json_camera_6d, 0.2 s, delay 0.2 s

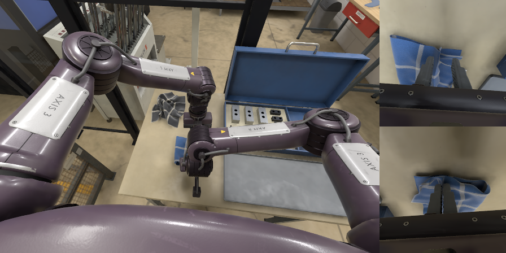R 18 149 646, -3 21 98, -100 6 -4, 2. L 31 44 695, 0 73 69, 100 -1 0, 30. Base. Head 7 56. Camera 648, 0 -56 -83
{"right": {"position": [0.018, 0.149, 0.646], "rotation": [0.071, 0.977, -0.203, -0.997, 0.064, -0.045], "gripper": 0.002}, "left": {"position": [0.031, 0.044, 0.695], "rotation": [-0.006, -0.688, 0.725, 1.000, -0.007, 0.002], "gripper": 0.030}, "base": [0.000, 0.000, 0.000], "head": [0.121, 0.969]}

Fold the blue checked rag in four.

{"right": {"position": [0.019, 0.153, 0.645], "rotation": [0.075, 0.997, 0.002, -0.996, 0.075, -0.051], "gripper": 0.004}, "left": {"position": [0.052, 0.056, 0.675], "rotation": [0.025, -0.763, 0.645, 1.000, 0.020, -0.015], "gripper": 0.031}, "base": [0.000, 0.000, 0.001], "head": [0.120, 0.969]}
